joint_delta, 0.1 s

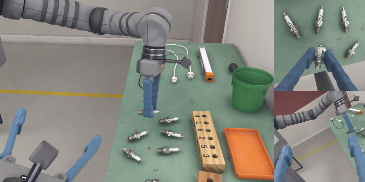R joints 8 40 17 111 -87 111 -71, 398 -251 249, 1 100 -7, 94 -4 -35, 124. L joints 67 27 -64 91 -141 116 3, 554 73 76, -3 -23 -97, -28 -93 22, 19. Camera 567 -644 577, -6 85 -52, 100 7 0

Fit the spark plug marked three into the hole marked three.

L472498549511501409470481
